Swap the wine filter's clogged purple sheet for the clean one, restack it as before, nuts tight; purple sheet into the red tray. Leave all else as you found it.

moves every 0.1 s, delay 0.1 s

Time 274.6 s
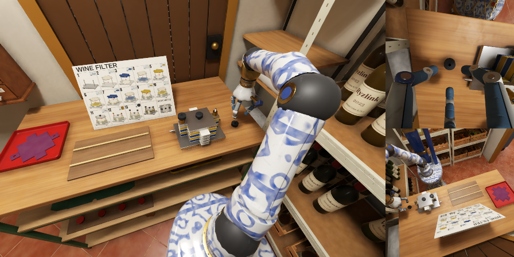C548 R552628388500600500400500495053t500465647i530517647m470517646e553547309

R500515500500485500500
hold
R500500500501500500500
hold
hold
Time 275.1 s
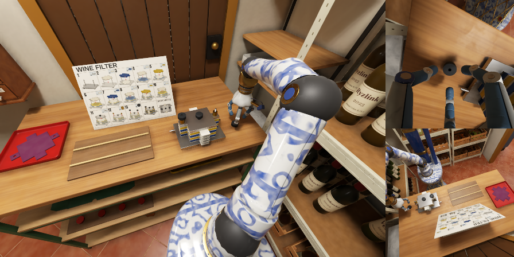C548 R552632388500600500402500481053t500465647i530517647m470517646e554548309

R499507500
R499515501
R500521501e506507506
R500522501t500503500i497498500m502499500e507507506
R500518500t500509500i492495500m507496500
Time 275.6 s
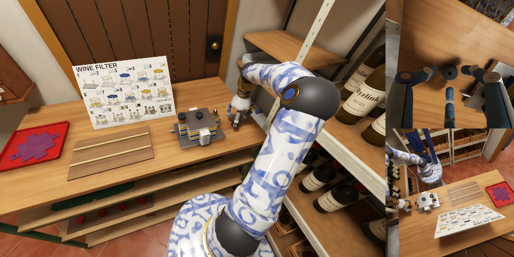C548 R552639388500600500402500481053t500466647i529517647m470517646e556550311

R500513500t500512500i490494500m510494500
R500507500t500504499i495497498m505497499
Rt500515494i481489491m518489492
Rt500502500i498499500m503499500
Rt500509497i489494496m511494496
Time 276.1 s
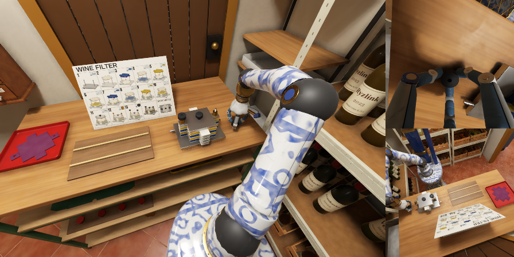C548 R552643388500600500402500481030t500477645i519510645m479512645e557551312

R500497500t500520491i475487486m525486486
R500488500t500529483i465481473m535480474
R500477500500497500500t500524487i470483478m531482478
R500464500500485500500t500520489i473486482m527484482
R499456500500472500500t500518491i476488485m525485485
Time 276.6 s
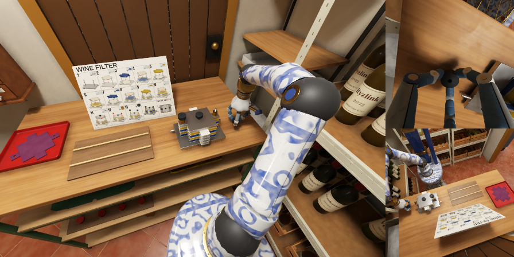C548 R552635388500600500404500473027t500479645i518509645m480512645e556549310

R497450500500465500500t500517492i476488486m524486486
R494449499500463500500i477489486
R491449498499462500500m523486486
R486451497499462500500t500516492i477489487m523487487
R476459495500462500500i478490487
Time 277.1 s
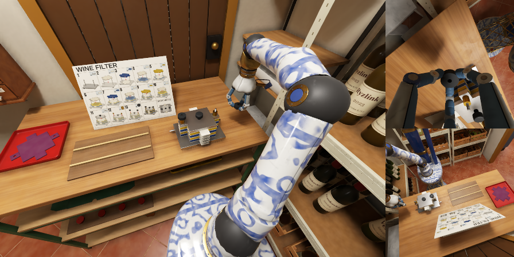C548 R548609387500600500440500420028t500479645i518510645m480512646e554546306

R466468493500462500500t500516493i478490488
R457482491499462500500e493497498
R453494490499464500500e494498500
R459500491499469501500t500516493i478491488m522487488
R468500493500477501500
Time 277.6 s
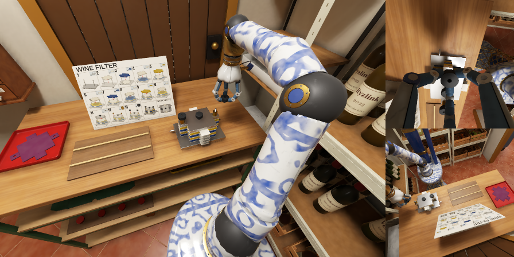C548 R530600383501600500496500400028t500478645i518510645m480512646e551544305

R483500497500487501500t500515493i479491489m521488488
R494500499t500514493i480491489
R500500500t500514494i480492490m520489489
hold
R500501500m521489488
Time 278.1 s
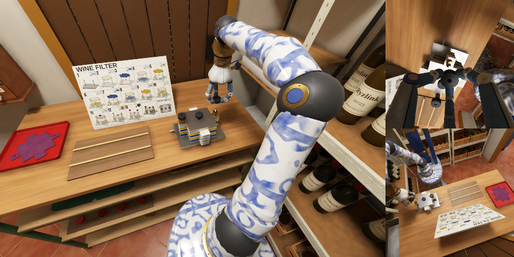C548 R523600382500600500512500401028t500478645i518510645m479511646e549544305

R501508500500503500500
R502515500500505500500
R501518500500506500500
R500517500500506500500
R500511500
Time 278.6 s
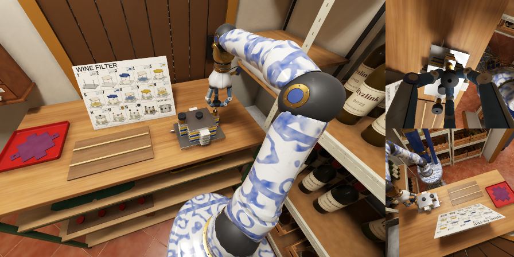C548 R524607382500600500504500400028t500478645i518510645m479512646e550544305

hold
hold
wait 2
R500501500
R500503500
R500505500
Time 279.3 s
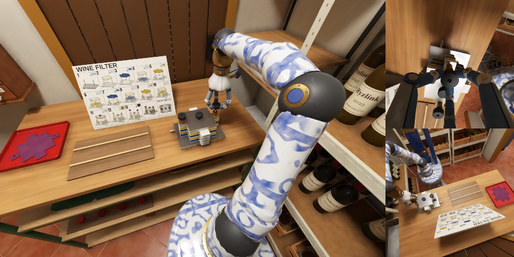C548 R524609382500600500503500400028t500478645i518510645m479512646e550544305

R500505500
R500504500
R500504500
R500504500
R500504500
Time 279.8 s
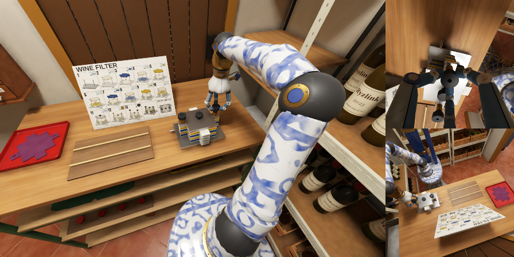C548 R524611382500600500503500400028t500478645i518510645m479512646e550544305

hold
hold
hold
R500500499500524500500t500512495i481493490m520490490
R500500499500548500500t500511495i482494491m518491491
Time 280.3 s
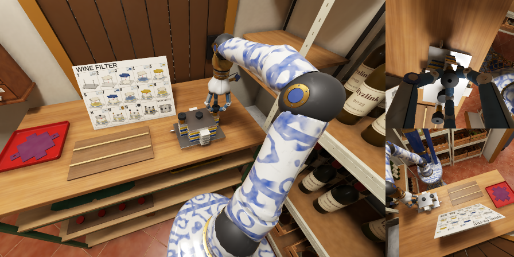C548 R524612382500600500492500400028t500478645i518510645m480512646e550544305

R500501499500560499500i483495492
R500501500500560499500t500510496m517492492
R499501500500560500500i483496492m516492492
R499501500500560500500m516491492
R499501500500560500500
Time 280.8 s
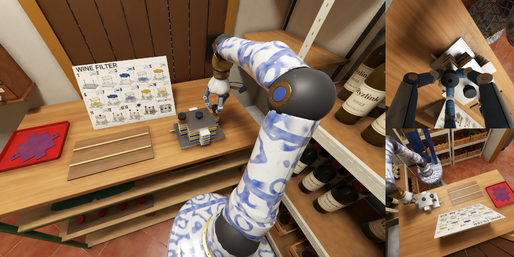C548 R523612382500600500408500460028t500478645i518511646m480512646e542541303

R499501501500560499500m517490491e492498499
R499501501500561499500i482495491
R500501501500560500500
R500501501500560500500
R500501501500560500500t500511495i480495490m518489490
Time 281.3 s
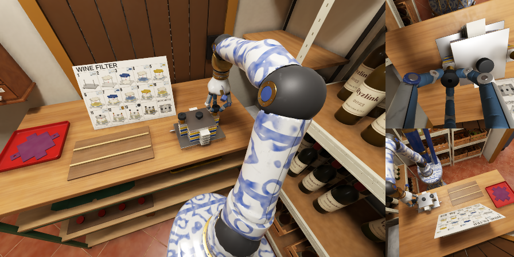C548 R523612382500600500415500553028t500478645i519511645m480512645e538540302

R500501501500560499500
R500501501500560499500t500512495i479494490m519489490
R501501501500560500500
R501501501501560500500t500513494i478494489m520489489
R501501501500561499500e497500499
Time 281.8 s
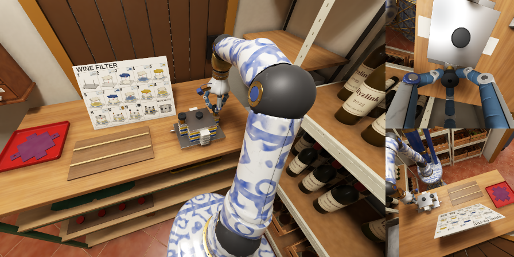C548 R523612382500600500517500599028t500478645i518511645m480512645e533539302

R501501500500561499500
R501501500500560500500
R501501500500560500500m520488489
R501501500500560499500
R501501500500560499500i477494488m521487488
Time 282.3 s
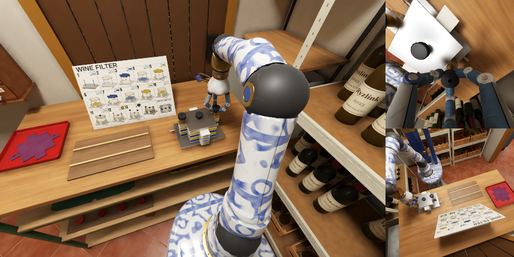C548 R523612382500600500595500532028t500479645i519511645m480512645e531539302

R501501500500560499500
R501501499500560499500
R501501499500560499500
R501501499500561499500
R500501499500560499500
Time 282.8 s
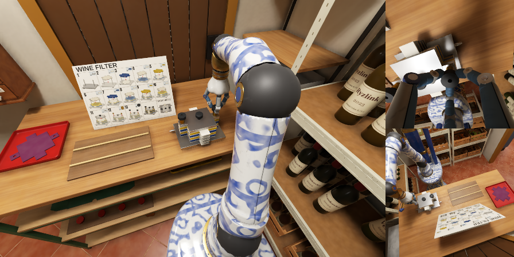C548 R523612382500600500573500431028t500479645i518511645m480512645e527539302

R500501499500556500500t500514494i477493488m522487487e499500499
R500501499500536500500
R500500499500514500500
hold
hold
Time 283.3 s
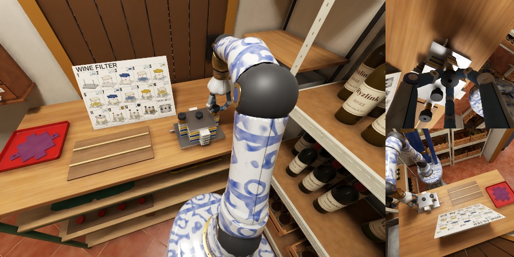C548 R523612382500600501527501404028t500479645i518511645m480512645e527538301

hold
R499501499499498500500t500509496i484494492m516491492
R499501499499492500500t500503499i495499498m505497498
R499501499500473500500t500499500i501500500m499500500
R499501499500452500500t500499500i501501500m499501500
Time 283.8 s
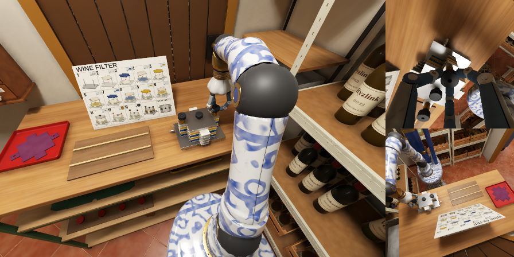C548 R523612382500600500542500409030t500477646i519511645m479512646e527538301

R499501499500442500500t500498500i501501500m499501500
R499500500500439500500t500499500i501501500m498502500
R500499500500440500500t500498500i502501500m498502500
R499500500499440500500m499501500
R500500500499440500500
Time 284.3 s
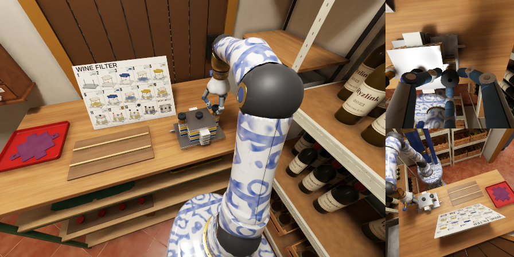C548 R523612382500600500600500492037t500474646i522513646m476514646e529539302

R500500500500440501500t500498500i502500500
R501499500500440501500t500497500i503501500m499501500
R500499500500440501500t500497501i503501501m498501501e509500500
R500500500500441500500
R501500499500440500500
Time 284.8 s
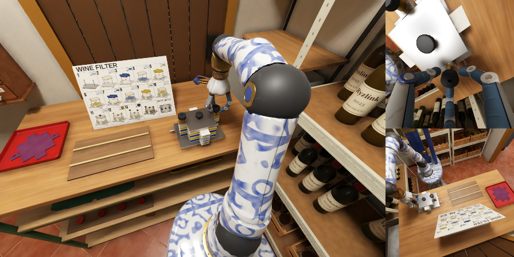C548 R523612382500600500555500584042t500471646i525514646m475515646e532539302

R500500499499440500500
R500500500499440500500
R500500501500440501500
R501500500500440501500
R501500500499440500500e511503502
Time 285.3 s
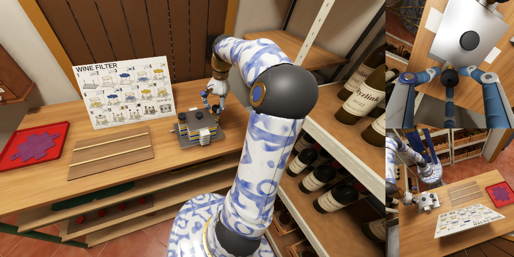C548 R523612382500600501453499588043t500471647i525514647m475515647e535539302

R500500500499440500500
R500499501500441501500
R500499500500441501500
R500500500500440500500
R500500500500440500500
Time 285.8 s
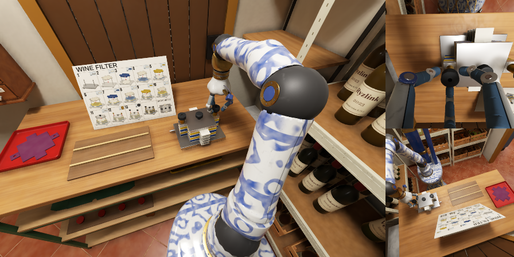C548 R523612382500600500400500501043t500471647i525514647m475515647e540540303

R500500500500440500500
R500500500500440500500t500503500i498499500m502499500e514505504
R500500501500440500500t500505500i496498500m504498500
R500499500500440500500t500505500i496498500
R500500500499441500500t500504500i496498500m504497500
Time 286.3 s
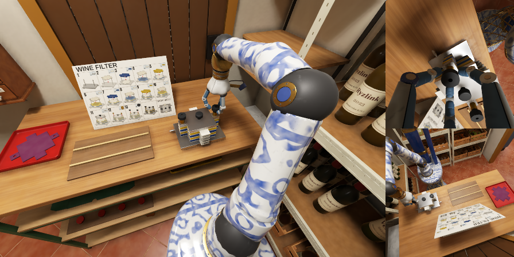C548 R523612382500600500443500418037t500474647i523513647m477514647e545542304

R500500500499444500500t500508497i490494496m509494496
R500500500500464501500t500516493i481489490m519489490
R500500499500486501500t500516493i480488489m521489489
R500499500t500512494i483489491m519492491
Rt500512495i485490492m518494492
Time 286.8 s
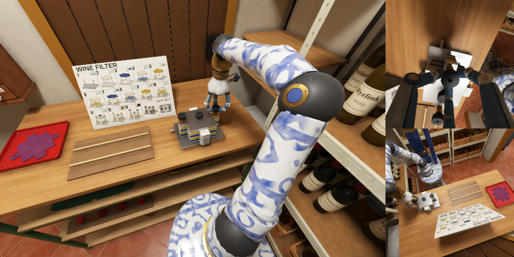C548 R523612382500600500503500400028t500479645i519512646m479509646e550544306

R500499500500503500500t500510496i486491493m516495493
R500499500500522500500
R500499499500544499500i486491493m516495493
R501499499500557499500i486492493
R501499499501560500500
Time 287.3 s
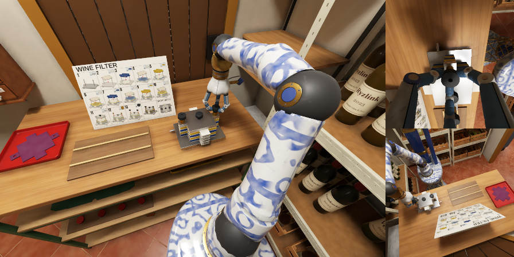C548 R523612382500600500453500411029t500478646i520511646m481511646e546542304

R501499499501560500500t500509496i486493494m514495494
R500499499500560500500
R500499499500560500500
R500499499500560499500m513495494e493498499
R500499499500560499500
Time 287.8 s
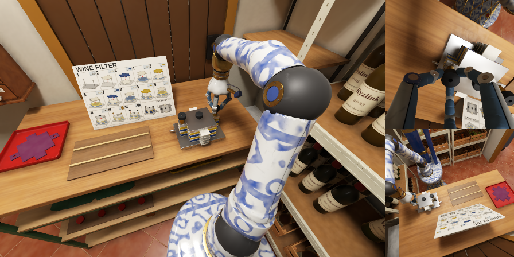C548 R523612382500600500400500499029t500478646i520511646m481511646e540540303

R500499499500560500500
R499499499500561500500
R499499500500560500500i485494493
R499499500500560499500
R499499500500560499500
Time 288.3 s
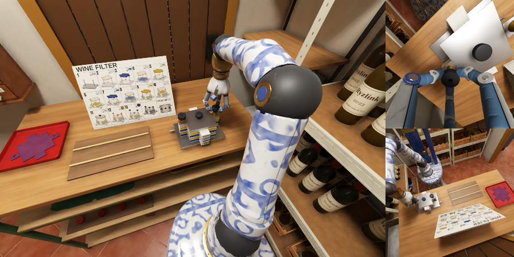C548 R523612382500600500452500588029t500478646i520511646m481511646e536539302

R499499500501560500500
R499499500501560500500
R499499501500561499500
R499499501500560499500t500510496i484494493m515495494
R499499501501560499500
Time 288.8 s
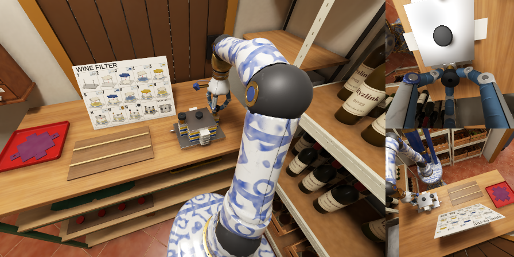C548 R523612382500600500555500584029t500478646i520511646m480511646e532539302

R500499501501560500500e498499500
R500499501500561500500
R501499501500561500500t500509497i486493494
R500499501500560499500t500508497i486494494m514496494
R501499501500560499500i487495494
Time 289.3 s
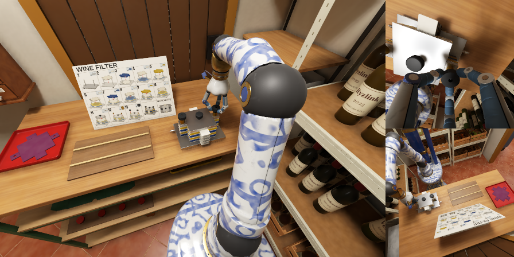C548 R523613382500600500600500491029t500479646i520511646m480511646e529539302

R501500501500560499500t500507497i488495495m512497495
R501499501501560499500t500505498i491497496m509498496
R501499500501560499500t500502499i496499499m504499499
R501500500500555500500t500499500i501500500m500499500
R501500500500517500500t500499500i501500500m499500500
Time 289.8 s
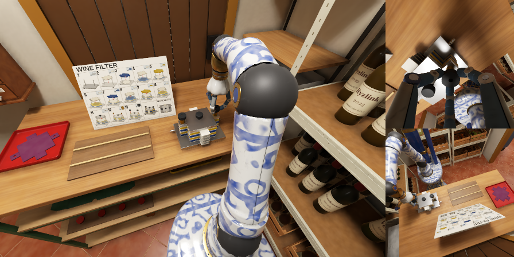C548 R523613382500600500542500409031t500478646i521512646m480512646e526538302

R501500500500472500500t500498500i501501500m498501500
R500500499500446500500t500498500i502501500
R500500500499440500500t500495500i504502500m497503500e508501501
R499500500499440500500t500495500i504502500
R500500500500440501500i502502500
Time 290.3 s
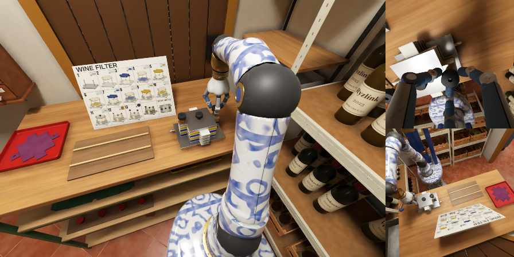C548 R523613382500600500594499466040t500473646i525514646m476514647e529539302

R500499499500440501500t500498500i501501500
R501499499500440500500
R500500500500440500500
R500500500500440501500
R500500500499440501500
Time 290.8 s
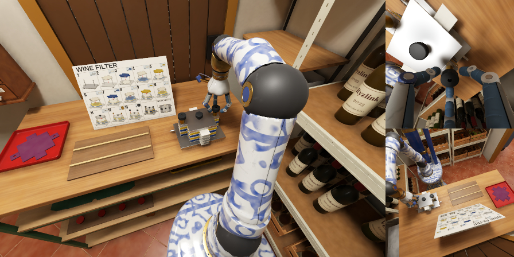C548 R523612382500600500574500567043t500471646i526515646m475515647e531539302

R501500500499440500500e509501501
R501500500500440500500
R501499499500440501500
R499499500500440501500
R500500500500440500500
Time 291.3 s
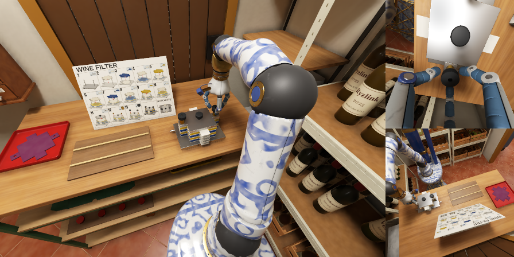C548 R523612382500600500477500597043t500471646i526515646m474515647e535539302

R500500500500439500500
R500500500499440500500
R500500501499440500500e511504503
R501500501500440500500
R501500500500440501500
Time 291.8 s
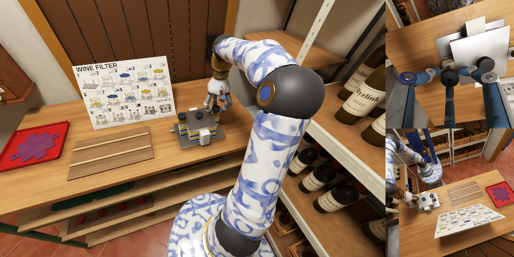C548 R523612382500600500403500525043t500471646i526515646m474515647e539540303

R499500500499440500500
R500500500500440500500
R500500500500440501500t500501500i499499500m502499500
R500500500500440501500t500504500i496498500m504498500e514505503
R499499501500440500500
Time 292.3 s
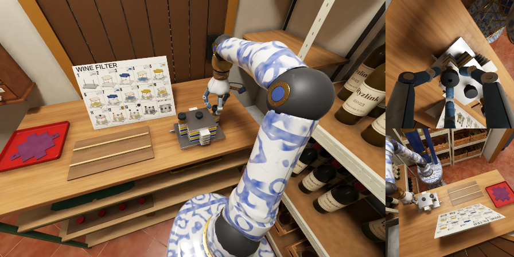C548 R523612382500600500432500426040t500472646i525514646m476514647e545542304

R500500500500440500500t500504500i496498500m504498500
R500500499500443500500t500501500i497498499m503498499
R500500500500462500500t500511496i485491493m516491493
R500499500500484500500t500521490i474485484m527484483
Rt500523488i471483481m530483480
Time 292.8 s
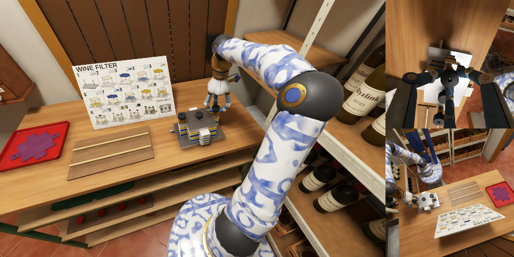C548 R523612382500600500503500400029t500478645i519512646m480511646e549544305

Rt500518491i475484485m526486484
R500499501500502500500t500516492i478485486m524487486
R500499501500519500500i479485487m523487486
R500499501500542500500
R500499501500556500500t500515493i478486487
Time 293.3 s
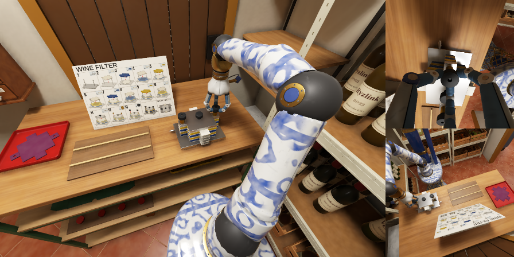C548 R523612382500600500476500403028t500479645i519512645m482512645e548543305

R501499500501561499500e489495497
R501499500500561499500
R501499500500562500500i477487487m521485487
R501499500500561500500
R501499500501561499500
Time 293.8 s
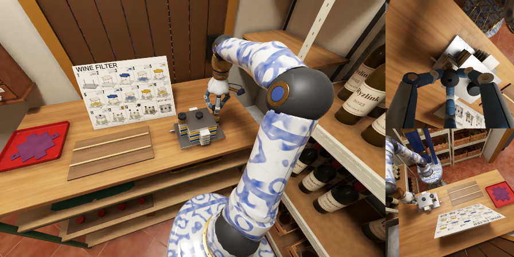C548 R523613382500600500403500475028t500478645i519512645m481511645e542541303

R501499500500561499500
R501499500500561500500
R501499500500561500500
R500499499500560499500i478488487m520486488
R500499499500560499500
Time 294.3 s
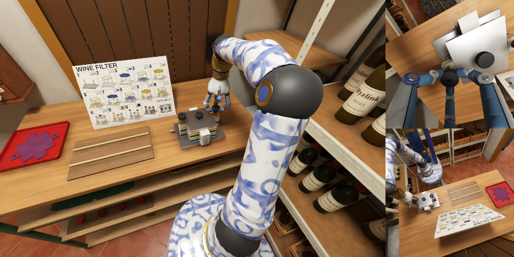C548 R523613382500600500433500574028t500478645i520511645m482511645e536539302

R500499499500560499500
R500499499500560499500
R500499500501560500500e497499499
R500499500501560500500
R500499500500560500500
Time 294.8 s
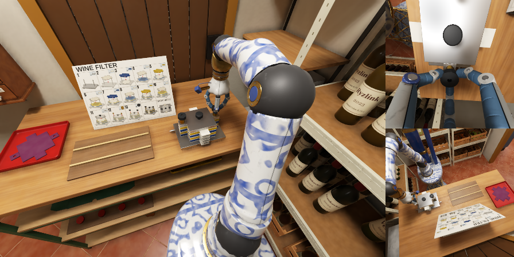C548 R523613382500600500534500594028t500478645i519512645m481511646e533539302

R499499500500560499500
R499499500500561499500
R499499500500560499500
R499499500500560500500
R499499500501560500500
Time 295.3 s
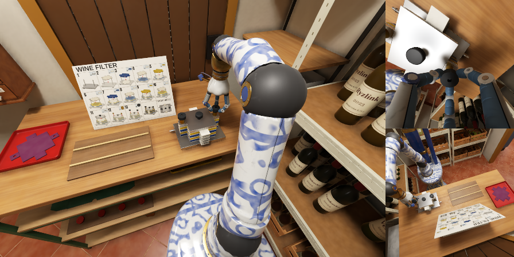C548 R523613382500600500599500515028t500478645i519512645m481511646e530539302

R499499500501560499500
R499499501500560499500
R500499501500560500500t500513494i482489490m518488489
R500499501500560500500t500505498i492495497m508495497
R500499501500557499500t500499500i501500500m500500501e498500500
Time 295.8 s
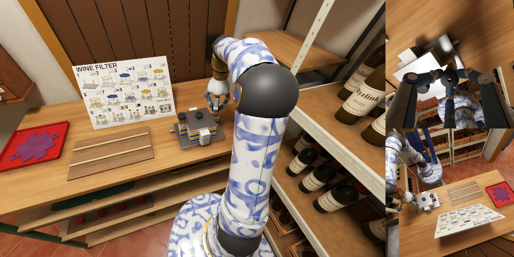C548 R523613382500600500568500427028t500478645i519512645m481511646e527539302

R499499501500522499500t500499500m499500500
R500500500500476500500t500498500i501501499m498500499
R500500500500447500500t500498500i501501499m498500499
R500500500500440500500t500497500i502500500m498501500
R500500500500440501500m498501500
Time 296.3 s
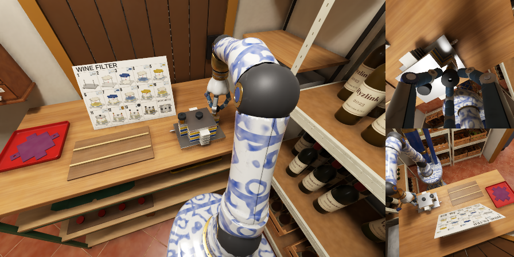C548 R523613382500600500584500445035t500475645i522514645m477513646e528539302

R500500500499440501500t500499500i501500500
R500500500500440500500m498501500
R500500499500440500500t500498500i502501500
R500499499500440501500t500497501i502501501m498501500
R501500500499440501500i502501501m499501500e509501501
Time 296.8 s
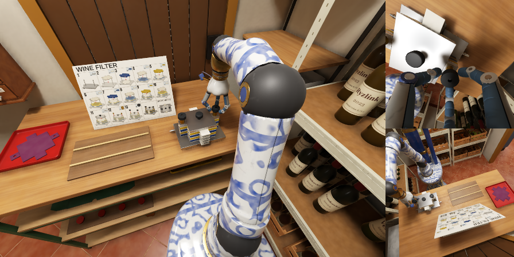C548 R523613382500600500588500548040t500472645i524514646m475514646e530539302

R501500500500440500500i502501501
R501500500500440500500
R500499499500440500500
R500500500499440501500
R500500500499440501500
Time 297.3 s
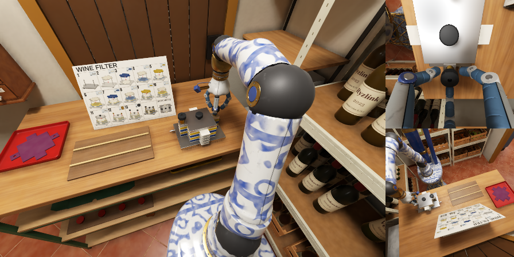C548 R523613382500600500500500600043t500471646i525515646m475515646e534539302

R500500500500440500500
R500500500500440500500t500499500e510502501
R501499500500440500500
R501500501499440501500
R500500500500440500500
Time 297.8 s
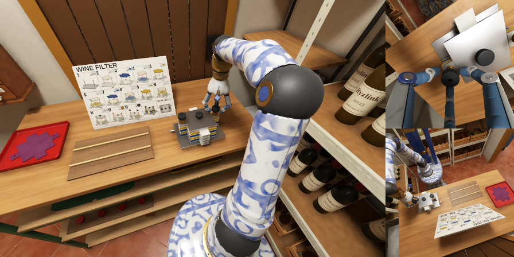C548 R523613382500600500417500556043t500470646i525515646m475515646e537540302

R500500500500440500500
R500500500500440500500
R500500501499440501500e513504504
R500500500499440500500t500501500i499499500m501500500
R500500500500440500500t500504500i496497500m504498500
